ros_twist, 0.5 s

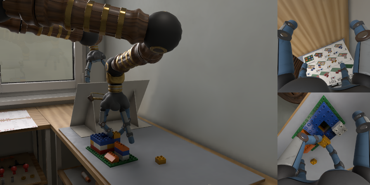R 526 -74 98, 0 0 -100, 100 5 0, 24, tips 0 -21 177, 115 0 177, 0 23 177, -129 0 171. L 724 556 253, 10 -23 -97, 92 38 0, 195, tips 0 110 179, 110 0 179, 0 -110 179, -110 0 179. Base. Camera 33 -1056 469, 52 84 -18, 85 -52 2

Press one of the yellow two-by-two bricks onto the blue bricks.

right_twist: {linear: {x: 0.001, y: 0.001, z: 0.024}, angular: {x: 0.00, y: 0.00, z: 0.00}}
right_gripper: {position: 0.028}
right_thumb: {thumb_x: 0.000, thumb_y: -0.054, thumb_z: 0.029}
right_index: {index_x: 0.000, index_y: 0.000, index_z: 0.000}
right_middle: {middle_x: 0.000, middle_y: 0.076, middle_z: 0.048}
right_ring: {ring_x: 0.000, ring_y: 0.000, ring_z: 0.000}
left_twist: {linear: {x: 0.002, y: 0.000, z: -0.001}, angular: {x: 0.00, y: 0.00, z: 0.00}}
left_gripper: {position: 0.195}
left_thumb: {thumb_x: 0.000, thumb_y: 0.000, thumb_z: 0.000}
left_index: {index_x: 0.000, index_y: 0.000, index_z: 0.000}
left_middle: {middle_x: 0.000, middle_y: 0.000, middle_z: 0.000}
left_ring: {ring_x: 0.000, ring_y: 0.000, ring_z: 0.000}
cmd_vel: {linear: {x: 0.000, y: 0.000}, angular: {z: 0.000}}
